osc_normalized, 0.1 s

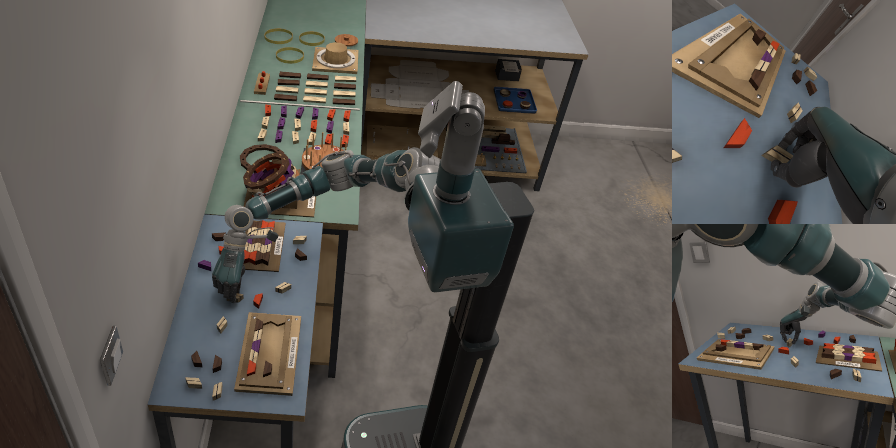R 522 -244 21, 2 3 -100, 38 92 3, 8, tips 15 30 124, 15 62 126, 6 43 74, -10 40 66, -21 39 60. Base. Camera 570 1023 1433, -18 -72 -67, -98 20 5

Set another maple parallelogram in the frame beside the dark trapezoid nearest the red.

[-0.003, -0.001, 0.003, 0.000, 0.000, 0.000, 1.00, 0.000, 0.000, 0.000, 0.000, 0.000, 0.000, 0.000, 0.000, 0.000, 0.000, 0.000, 0.000, 0.000, 0.000, 0.000, 0.000, 0.000, 0.000]
